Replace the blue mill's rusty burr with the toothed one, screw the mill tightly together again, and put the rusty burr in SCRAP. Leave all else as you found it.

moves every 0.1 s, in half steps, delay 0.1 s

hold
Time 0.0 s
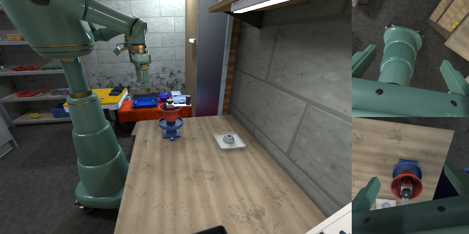C528 R460552428500600500458500591110e412471380 L432542521500600500541500409110e364498548

Le503498508
Le508496518
hold
R499498501
hold
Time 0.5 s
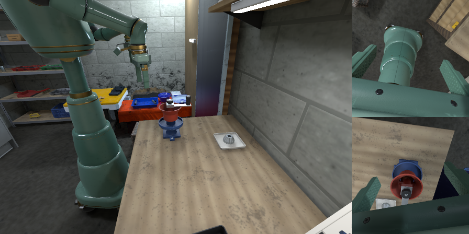C528 R461552429500600500458500591110e412471380 L432542521500600500541500409110e365498550

hold
hold
B500499501
B498495502
B497489504
L498498496 B496484507
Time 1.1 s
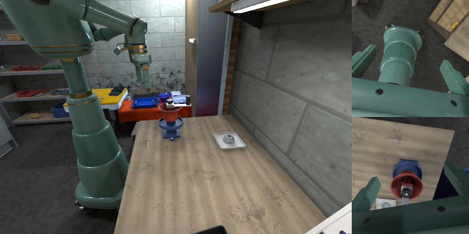C528 R461551427500600500457500590110e413471378 L432542520500600500542500409110e365498548

B494479509
B492475511
B491472512
B491469513
B491466515
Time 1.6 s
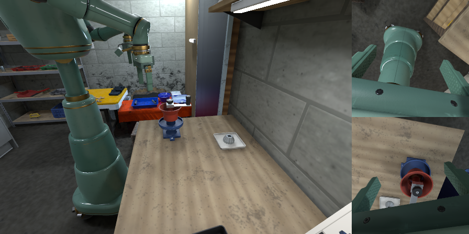C528 R466551417500600500454500589110e420471367 L433542508500600500546500411110e365498534

B490464515
B489463515
B489463516
B490465515
B491467514
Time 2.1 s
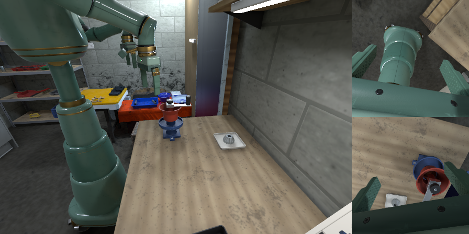C528 R473552403500600501448499586110e431471351 L435542492500600500551500414110e366498515

B491469513
B492472512
B493476510
B494480508
B496485506
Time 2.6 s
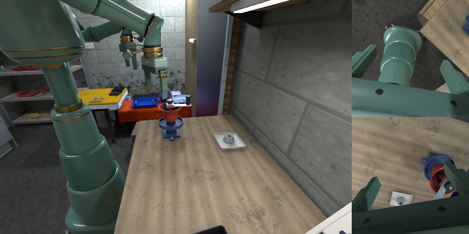C528 R480552394500600501445499583110e439471340 L437542481500600500554500416110e367498501

B497491504
hold
hold
hold
hold
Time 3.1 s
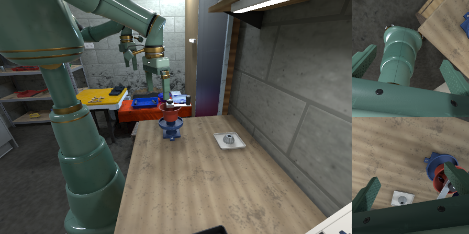C528 R480552393500600500444500583110e440471338 L437542480500600500555500416110e367498498

hold
hold
hold
R499498501 L499504501
Re503502497 L499508501e500508500
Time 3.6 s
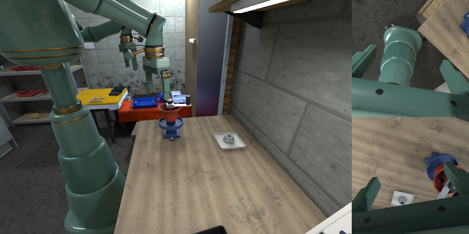C528 R480552393500600500444500583110e440471338 L437542480500600500555500416110e367498498

Re504504496 L500512500e500514500
Re504506493 L499514499e500518500
Re504506493 L500516500e500520500
Re504508493 L500520500e500522500
Re507508493 L500522500e500524500
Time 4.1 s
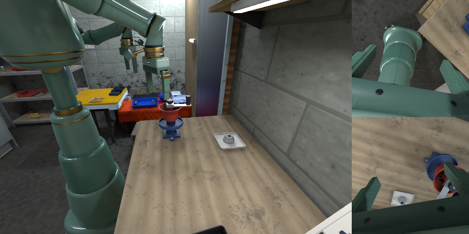C528 R480552393500600500444500583110e441473336 L438547480500600500555500416110e367503499

R500496500e507508493 L500526500e500528500
Re507510493 L500528500e500530500
Re508510491 L499532499e500532500
Re508510491 L499534499e500536500
Re509512492 L499536501e500538500
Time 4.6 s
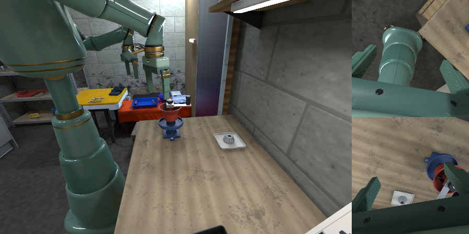C528 R480551393500600500444500583110e443476334 L437556480500600500555500416110e367511499

Re509512492 L499538501e500540500
Re509512492 L500540500e500540500
R499500501e509512492 L500542500e500542500
Re509510492 L500542500e500542500
Re509510492 L499542501e500542500
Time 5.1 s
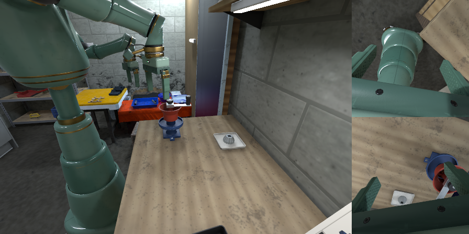C528 R480551393500600500444500583110e445478332 L438566480500600500555500416110e367520499

Re508508494 L499544501e499542501
Re508508494 L500546500e499542501
Re508508494 L499546499e500542500
Re507508495 L499544499e499542501
Re507508495 L500540500e500542500
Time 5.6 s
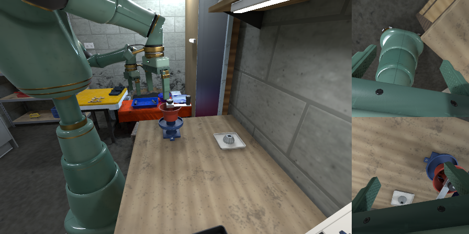C528 R480551393500600500444500583110e448481330 L437580480500600500555500416110e367534499

Re505506497 L499540501e500542500
Re505504497 L499540501e500542500
Re505504497 L500540500e501542501
Re504502498 L500540500e501542501
Re504500498 L500538500e500542500
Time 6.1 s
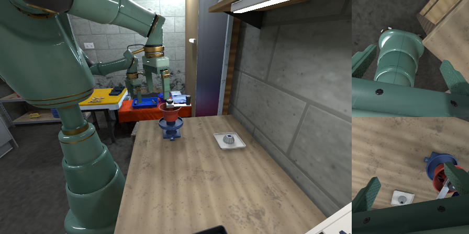C528 R480551393500600500444500583110e449482329 L438591480500600500555500416110e367545499

Re503498500 L499538499e500542500
Re501496501 L499536499e500542500
Re501492501 L499534501e500542500
Re499492501 L500532500e501542499
R499500501e497494503 L500530500e501540499
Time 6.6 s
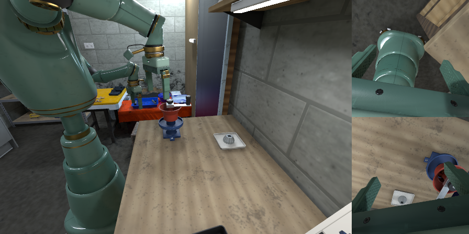C528 R480551393500600500444500583110e450480329 L437601480500600500555500416110e368557499

Re497496503 L500526500e501534499
Re496498502 L500522500e500526500
Re497500500 L497522500e500520500
Re497502500 L497518500e500518500
L500514500e500516500
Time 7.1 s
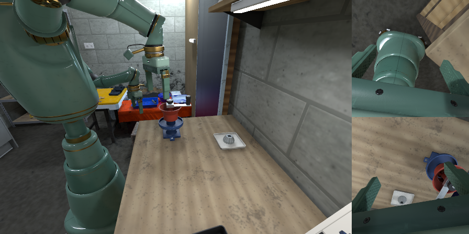C528 R480551393500600500444500583110e449479330 L437607480500600500555500416110e368564499

L500512500e501512501
R500502500 L500508500e500508500
hold
R499500499
hold
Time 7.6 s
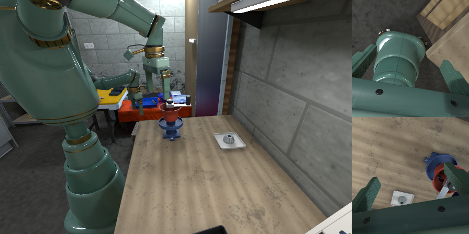C528 R480551393500600500444500583110e449480330 L437609480500600500555500416110e368566499

hold
hold
R502506510506490490460
R504514517514480481460
R507522525525470472460
R509526535535460464476
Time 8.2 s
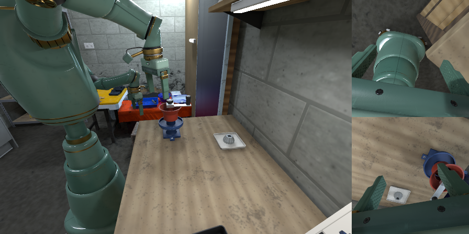C528 R481554395509599508436499577065e445478328 L438609480500600500555500416110e368566499

R510528549541458459500
R511526560543462463500
R515522574534478474500
R518520585519498487500
R521516579499522501500
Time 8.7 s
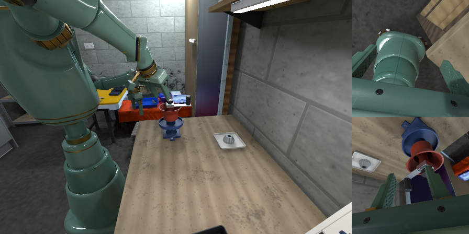C528 R484561411529585544417500555050e446487326 L437609480500600500555500416110e368566499

R521508564482538514500
R517500550475548526500e575632585
R511496545470552534500e581602611
R510494540468550539500
R505494534473546540500
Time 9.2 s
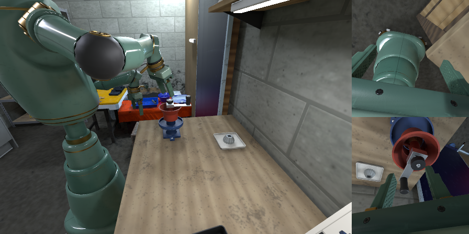C528 R489562426524595521440498580050e462514343 L437609480500600500555500416110e368566499

R502498525481538534500
R500504516489526525500
R499506507492516515500
hold
hold
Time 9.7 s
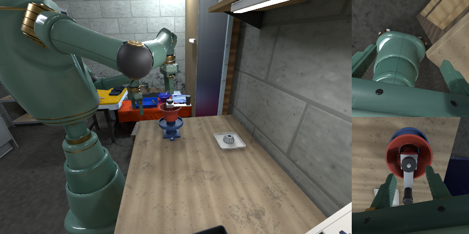C528 R489563432501600500466500594050e472517362 L437609480500600500555500416110e368566499

hold
R498516496501498501500
R498534493501496501500
R498542496
R499540499
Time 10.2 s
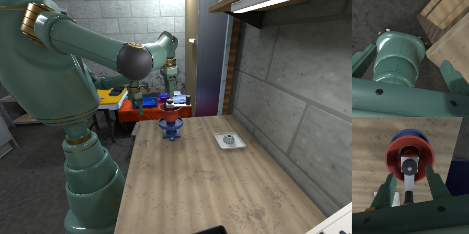C528 R489567431500600500466500594050e471519361 L437609480500600500555500416110e368566499

R499534499
R499526499
R500514500
hold
hold
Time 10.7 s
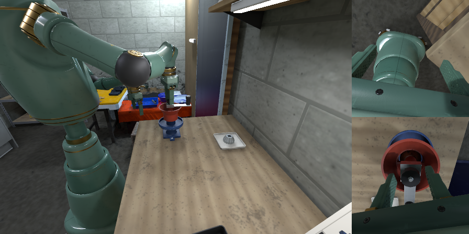C528 R489575431500600500465499594050e469522361 L437609480500600500555500416110e368566499

R500498500500500500465
hold
hold
hold
hold
hold
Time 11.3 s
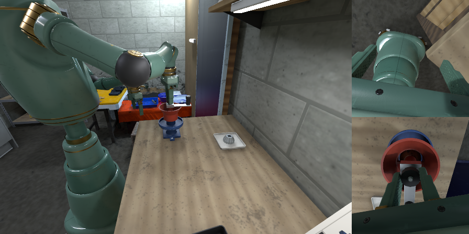C528 R489575431500600500465499594030e469522361 L437609480500600500555500416110e368566499

R499500499500484500500
R499498499500462500500
R499498501500430500500
R499498501501404499500
R499498501501392499500e493518502
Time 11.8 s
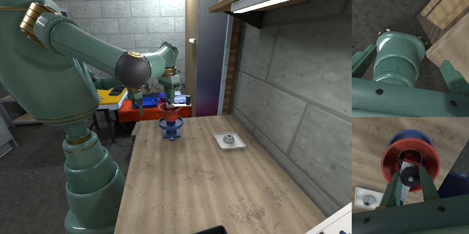C528 R489575431500600501426499567030e469524361 L438609480500600500555500416110e368566499

R497498500500390500500
R497498500500390500500
R497498500500390500500
R496498502500390500500
R496498502500390500500e493520505
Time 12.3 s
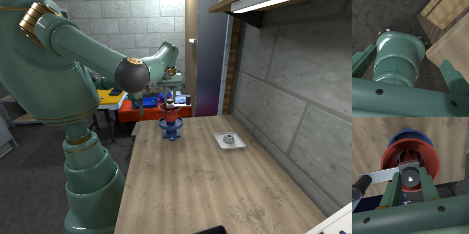C528 R490575431500600500402500480030e468527362 L438609480500600500555500416110e368566499

R496498502500390500500
R496498502501390499500
R496498502501390499500
R494498500500390500500e490520505
R494498500500392500500
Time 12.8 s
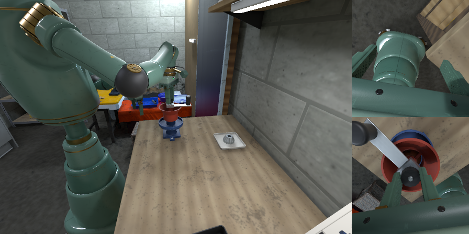C528 R490575431500600500468500405030e466531363 L438609480500600500555500416110e368566499

R494498500500390500500
R494498500500390500500e489522506
R494498500500390500500
R493498499501390501500
R494498498500390500500e486524509
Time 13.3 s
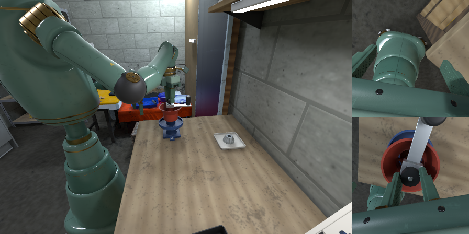C528 R490575431500600501573500431030e463537366 L438609480500600500555500416110e368566499

R494498498500390500500e491516508
R494498498500392500500
R496500499500392500500
R496500499500398500500
R497500497500436500500
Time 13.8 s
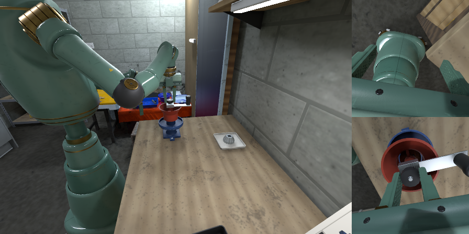C528 R490575431500600501597500525030e461542368 L438609480500600500555500416110e368566499

hold
R497500497
R497500497500500500500
hold
R499498499
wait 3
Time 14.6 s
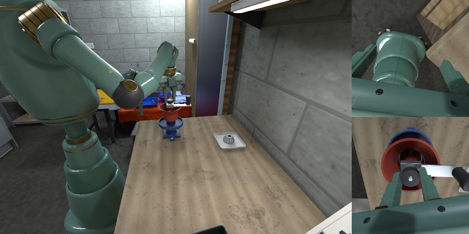C528 R490575431500600501594500535030e461542368 L438609480500600500555500416110e368566499

R499498499500500500500
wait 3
R499498499500500500512
hold
hold
R500500500500530500500
R499500499500572500500
R497500497500598500500e509480487
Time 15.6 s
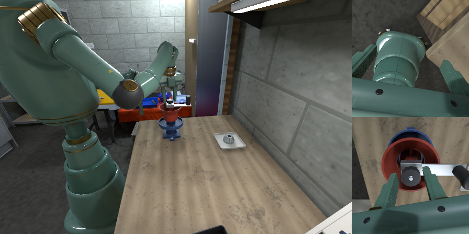C528 R490575431500600501598500519042e462540367 L437609480500600500555500416110e368566499

R499498499500606500500
R500498500500606500500
R499500501500606500500e508482491
R500500500501606501500
R500498500501606501500
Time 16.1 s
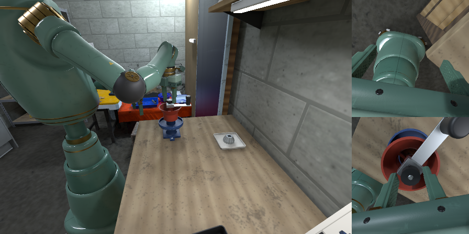C528 R489575431500600500576500436042e464536365 L437609480500600500555500416110e368566499

R499498499500606500500
R497498500500606500500e507486495
R500500500500606500500
R500500500500606500500
R500498500500604500500
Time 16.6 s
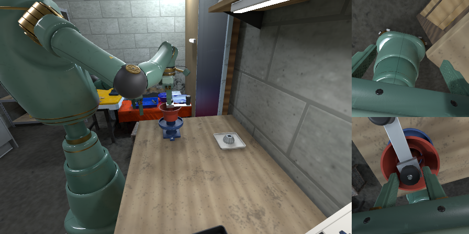C528 R489575431500600501486501401042e466531363 L437609480500600500555500416110e368566499

R500498500500604500500
R499500499500606500500e504490498
R499498499501606501500
R499498499501604501500
R500498500500606500500
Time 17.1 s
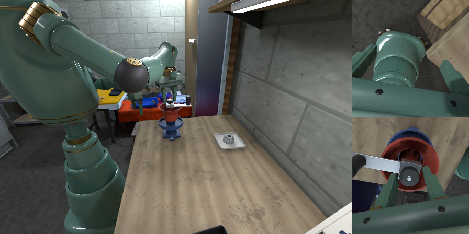C528 R489575431500600501405500468042e468526361 L437609480500600500555500416110e368566499

R499500501500606500500
R499500501501606501500
R500498500501606501500e503494500
R500498500499606501500
R499500499499606501500
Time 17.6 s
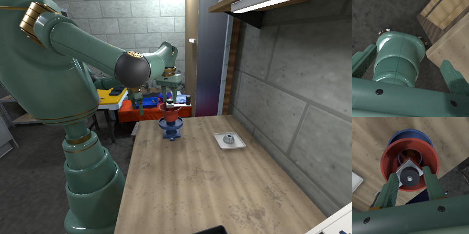C528 R489575431500600501422500562042e469523361 L437609480500600500555500416110e368566499

R500498500500608500500
R500498500503606500500
R499500499501604501500
R497500500500576500500
R499498501500534500500
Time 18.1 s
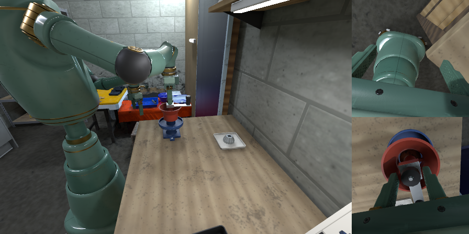C528 R489575431500600501509499600042e470519361 L437609480500600500555500416110e368566499

R500498500500508500500
R500498500500500500473
hold
hold
R499500499
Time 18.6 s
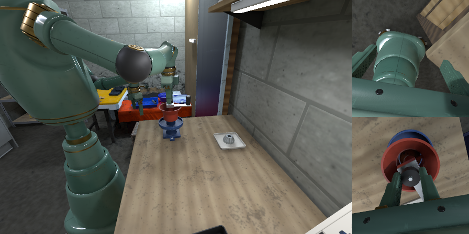C528 R489575431500600501517499599030e470519361 L437609480500600500555500416110e368566499

hold
R499500499500472500500
R499500499500430500500
R499500499500402500500e494516500
R499500499500394500500
R500500500500394500500
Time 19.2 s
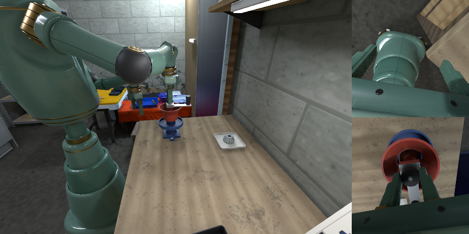C528 R489574431500600501462499593030e469522361 L438609480500600500555500416110e368566499

R499500501500394500500
R499500501500394500500
R497500500500394500500
R497500500501394499500e493518502
R497500500500394500500
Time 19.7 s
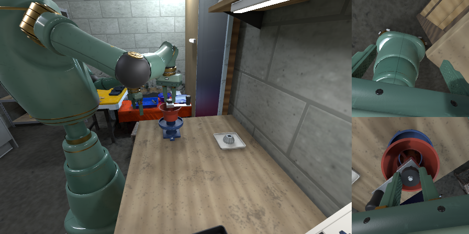C528 R490574431500600500404500528030e469523361 L438609480500600500555500416110e368566499

R497500500500394500500
R496500502501392499500
R496500502500392500500
R496500502500394500500e493518505
R496500502500394500500
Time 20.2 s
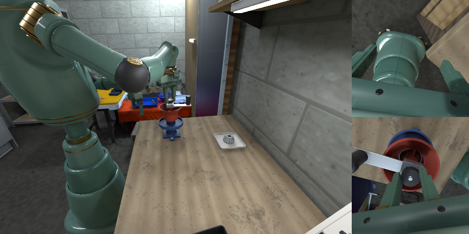C528 R490574431500600500432500426030e467528362 L438609480500600500555500416110e368566499

R494500500500394500500
R494500500500394500500
R494500500500394500500e490522505
R494500500500394500500
R494500500500394500500
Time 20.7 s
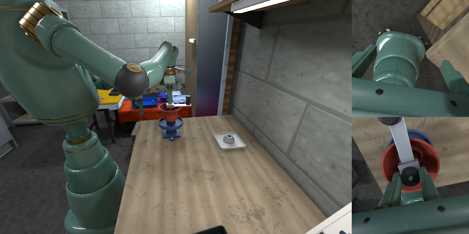C528 R490574431500600500526500403030e465533364 L438609480500600500555500416110e368566499

R496500499501394501500e489522506
R496500499500394500500
R496500499500392500500
R496500499500394500500e486522509
R496500499500394500500
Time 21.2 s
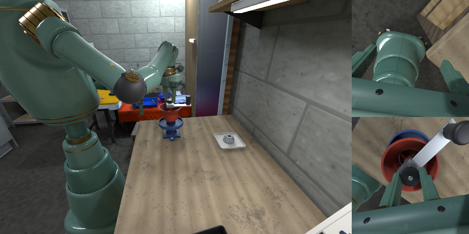C528 R490574431500600500596500471030e463538366 L438609480500600500555500416110e368566499

R496500499500394500500
R497500497500422500500e489520509
R497500497500464500500
hold
hold
